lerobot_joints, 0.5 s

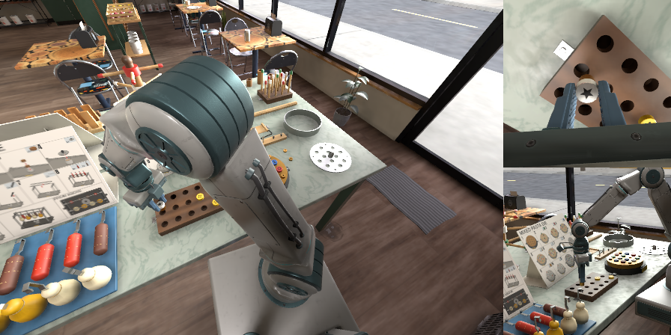R joints -55 21 -9 112 4 48 -9, 365 335 84, 0 0 -100, 80 -60 0, 24. Torso joints 441. Camera -3 128 627, 61 -19 -77, -30 -95 0
{"j1.pos": -54.9, "j2.pos": 20.6, "j3.pos": -8.7, "j4.pos": 111.8, "j5.pos": 4.0, "j6.pos": 47.9, "j7.pos": -9.2, "grip.pos": 22, "t1.pos": 440.8}

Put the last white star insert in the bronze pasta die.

{"j1.pos": -46.4, "j2.pos": 9.8, "j3.pos": -11.5, "j4.pos": 122.5, "j5.pos": 2.5, "j6.pos": 48.0, "j7.pos": -19.9, "grip.pos": 9, "t1.pos": 440.7}
